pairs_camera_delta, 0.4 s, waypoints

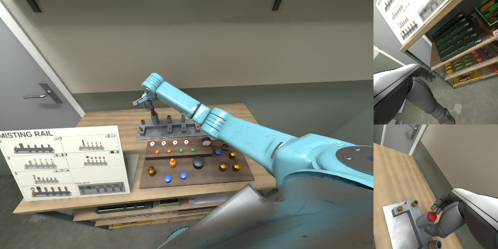R -190 -71 666, 1 69 73, -53 -61 59, 37, tips 16 21 125, 24 72 125, 7 73 126. L -399 615 357, 0 70 71, 50 62 -61, 96, tips 15 12 123, 21 -106 124, 4 -106 125. Base. Head -30 46. Camera 1439, 0 -70 -71

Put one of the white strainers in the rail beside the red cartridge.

R: position x=+8 y=+145 z=-34 rotation rx=-1.0 ry=-0.4 rz=+0.6 grip=+1 thumb thumb_x=-1 thumb_y=+0 thumb_z=+0 middle middle_x=+0 middle_y=+1 middle_z=+0
